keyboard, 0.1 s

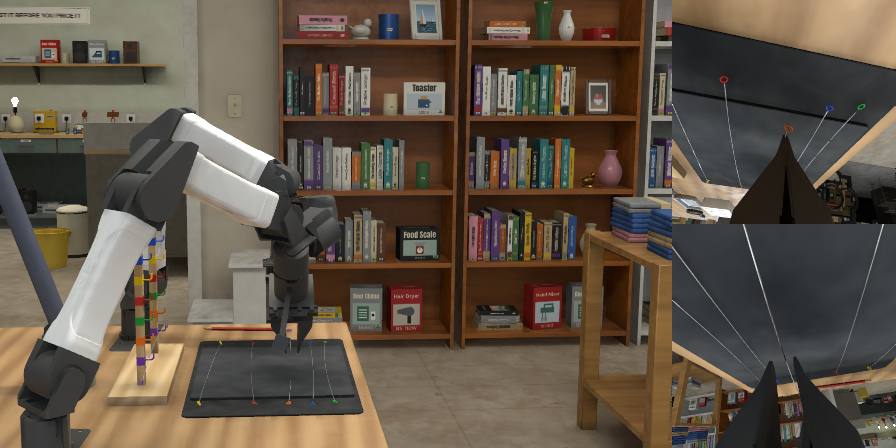R -73 436 1567, -3 82 58, -100 1 -6, 18. L -89 422 1719, 2 91 -42, 100 0 6, 0. Camera 1303, 0 14 99, 100 0 0

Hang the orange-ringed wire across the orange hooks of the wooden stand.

R> f1
